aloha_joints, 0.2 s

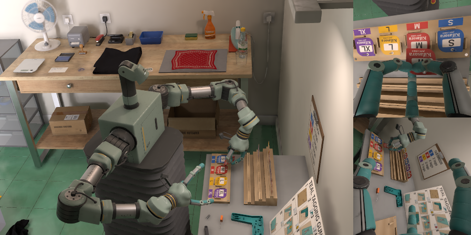R joints -25 100 11 124 -6 39 132, 403 -220 278, 31 93 -20, 89 -21 40, 142, tips 0 -82 147, 71 41 147, -71 41 147. L joints 80 44 -86 104 137 -107 44, 417 174 78, -30 -19 -94, -64 77 5, 1, tips 0 9 133, 9 -4 133, -6 -3 145. Torso joints 353. Base. Camera 875 -1336 1383, -36 75 -55, 92 38 -8
[1.394, 0.762, -1.497, 1.821, 2.385, -1.861, 0.773, 0.01, 0.000, 0.009, 0.133, 0.009, -0.004, 0.133, -0.006, -0.003, 0.145, -0.431, 1.749, 0.187, 2.164, -0.097, 0.681, 2.303, 1.00, 0.000, -0.082, 0.147, 0.071, 0.041, 0.147, -0.071, 0.041, 0.147, 0.353, 0.000, 0.000, 0.000]

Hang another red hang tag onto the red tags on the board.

[1.321, 0.706, -1.536, 1.649, 2.624, -1.921, 0.645, 0.00, 0.000, 0.009, 0.133, 0.009, -0.005, 0.132, -0.002, -0.001, 0.143, -0.430, 1.749, 0.186, 2.164, -0.097, 0.682, 2.303, 1.00, 0.000, -0.082, 0.147, 0.071, 0.041, 0.147, -0.071, 0.041, 0.147, 0.353, 0.000, 0.000, 0.000]
